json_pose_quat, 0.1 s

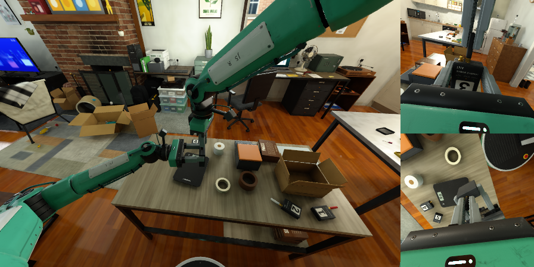R 500 -10 361, -2 -3 -100, -94 33 1, 9. L 500 -4 305, -1 -100 0, -100 1 0, 54. Base. Head 0 40. Camera 140 1 709, 76 0 -65, 0 -100 0
{"right": {"position": [0.500, -0.010, 0.361], "rotation": [0.017, 0.578, -0.816, 0.007], "gripper": 0.009}, "left": {"position": [0.500, -0.004, 0.305], "rotation": [0.503, 0.497, -0.502, 0.498], "gripper": 0.054}, "base": [0.000, 0.000, 0.000], "head": [-0.001, 0.698]}

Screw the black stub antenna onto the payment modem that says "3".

{"right": {"position": [0.500, -0.011, 0.361], "rotation": [0.014, 0.578, -0.816, 0.010], "gripper": 0.016}, "left": {"gripper": 0.044}, "head": [0.001, 0.698]}
